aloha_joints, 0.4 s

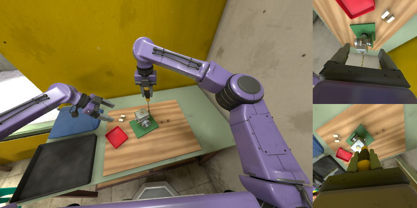R joints 109 9 89 68 -31 -122 -73, 531 14 280, 0 0 -100, -8 -100 0, 30. L joints 107 73 74 110 -33 -73 -34, 487 212 198, 9 -64 -76, 99 14 0, 85. Torso joints 685. Base. Camera 129 -5 640, 67 -4 -74, -7 -100 0
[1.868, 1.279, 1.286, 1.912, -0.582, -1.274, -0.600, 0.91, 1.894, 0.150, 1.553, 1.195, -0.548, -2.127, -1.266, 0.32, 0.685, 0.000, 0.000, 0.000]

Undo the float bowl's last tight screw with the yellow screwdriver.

[1.868, 1.280, 1.286, 1.913, -0.582, -1.275, -0.600, 0.91, 2.072, 0.110, 1.289, 1.178, -0.405, -1.926, -0.354, 0.00, 0.685, 0.000, 0.000, 0.000]
